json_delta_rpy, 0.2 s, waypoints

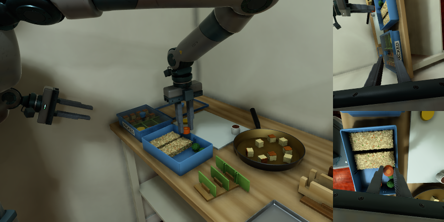R 335 -513 92, 0 -1 -100, 48 -88 1, 29. L 375 -139 157, 42 -79 -44, -25 37 -89, 30. Base. Camera -441 -532 512, 91 10 -41, 7 -99 -9

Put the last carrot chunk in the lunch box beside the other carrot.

{"right": {"position": {"x": -50.0, "y": 6.6, "z": -1.1}, "rotation": {"roll": 0.5, "pitch": 0.3, "yaw": 10.0}, "grip": 0.20}, "left": {"position": {"x": -0.1, "y": 0.0, "z": 0.0}}}
